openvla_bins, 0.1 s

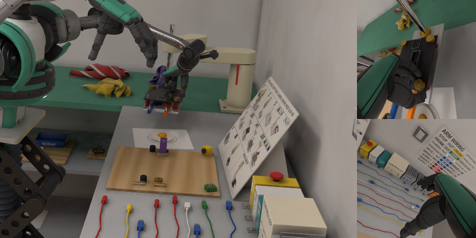R -114 -124 1195, -7 95 31, 100 9 -4, 96, tips 15 -12 123, 21 106 124, 4 106 125, -13 107 122, -28 104 102. L -8 -81 2146, -8 95 31, 55 30 -78, 33, tips 16 -23 124, 24 -70 125, 6 -71 125, -10 -40 66, -21 -39 59. Base. Camera 713, 8 -95 -31

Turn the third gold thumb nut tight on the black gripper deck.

128 128 128 128 128 128 255 128 128 128 128 128 128 128 128 128 128 128 128 128 128 128 129 128 129 128 128 128 79 127 125 128 128 130 128 129 130 128 128 128 128 128 128 128 128 128 128
